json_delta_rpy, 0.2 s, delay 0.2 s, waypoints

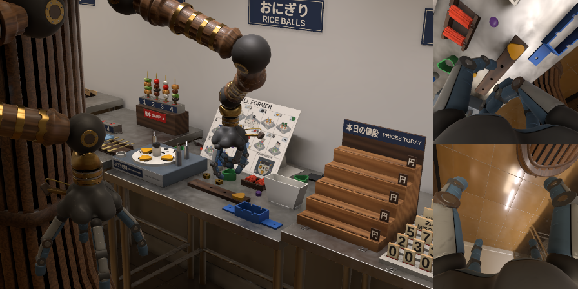R 301 -445 240, 0 0 -100, 77 64 0, 195, tips 0 -110 179, 109 0 179, 0 109 179, -109 0 179. L 349 465 100, 0 0 -100, 84 -54 0, 0, tips 0 -33 115, 39 0 178, -1 8 144, -40 0 179. Base. Camera 875 -1433 883, -27 90 -33, 96 29 1

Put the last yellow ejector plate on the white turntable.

{"right": {"position": {"x": 0.2, "y": 0.7, "z": 0.3}, "rotation": {"roll": 0.1, "pitch": 0.0, "yaw": 0.6}, "thumb": {"thumb_x": 0.0, "thumb_y": 0.1, "thumb_z": 0.0}, "middle": {"middle_x": 0.0, "middle_y": -0.1, "middle_z": 0.0}, "ring": {"ring_x": 0.1, "ring_y": 0.0, "ring_z": 0.0}}, "left": {"position": {"x": 47.0, "y": -17.0, "z": -40.0}, "rotation": {"roll": 0.1, "pitch": -0.2, "yaw": 7.7}, "thumb": {"thumb_x": 0.0, "thumb_y": 0.0, "thumb_z": 4.0}, "index": {"index_x": 0.3, "index_y": 0.0, "index_z": 0.1}, "middle": {"middle_x": 1.0, "middle_y": 4.8, "middle_z": -4.9}, "ring": {"ring_x": 0.3, "ring_y": 0.0, "ring_z": -0.5}}}
